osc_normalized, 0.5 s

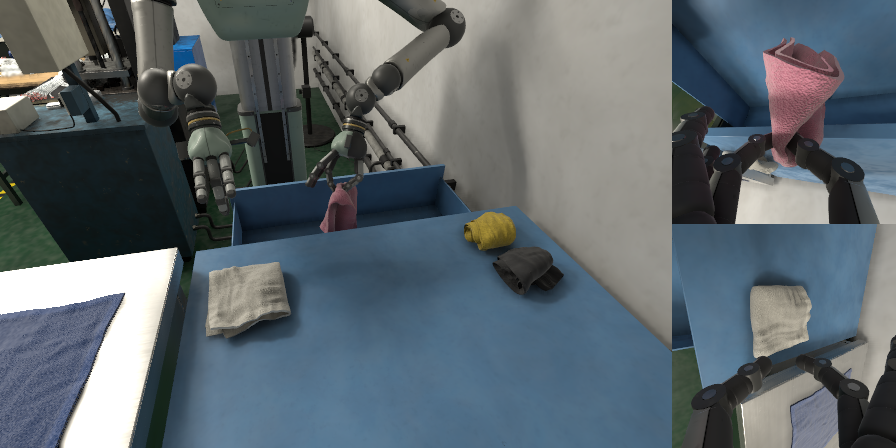R 624 -112 999, 61 8 -79, 78 9 61, 24, tips 0 -22 145, 23 102 129, 0 20 146, -23 103 129. L 451 150 893, 48 -35 -81, 42 90 -14, 1, tips 0 10 143, 23 -78 145, 0 -9 146, -23 -78 145. Base. Camera 1197 2 1378, -77 14 -62, 20 98 -2

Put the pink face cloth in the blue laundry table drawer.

[0.000, 0.000, 0.000, 0.000, 0.000, 0.000, 0.62, 0.000, 0.000, 0.000, 0.000, 0.000, 0.000, 0.000, 0.000, 0.000, 0.000, 0.000, 0.000, 0.017, 0.099, 0.087, 0.097, 0.073, -0.305, 1.00, 0.000, 0.000, 0.000, 0.000, 0.000, 0.000, 0.000, 0.000, 0.000, 0.000, 0.000, 0.000, 0.000, 0.000, 0.000]
